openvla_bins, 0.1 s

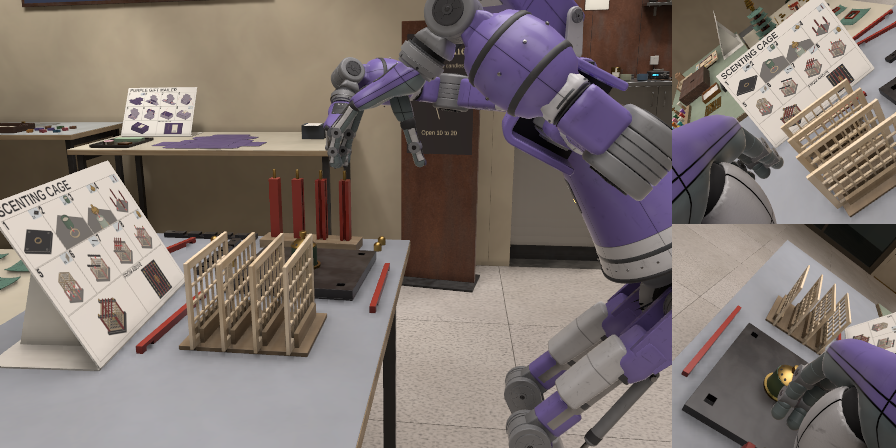R 20 -154 1623, 2 97 25, -26 25 -93, 37, tips 15 21 124, 24 73 126, 7 73 125, -10 40 66. L 62 -95 979, 2 97 25, 98 3 -21, 96, tips 15 12 123, 21 -106 124, 4 -106 125, -13 -107 122. Base. Camera 481, -2 -97 -25

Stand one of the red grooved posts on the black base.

128 132 129 128 128 128 98 128 128 128 128 128 128 128 128 128 128 128 128 128 128 128 128 128 128 255 128 128 128 128 128 128 128 128 128 128 128 128 128 128 128
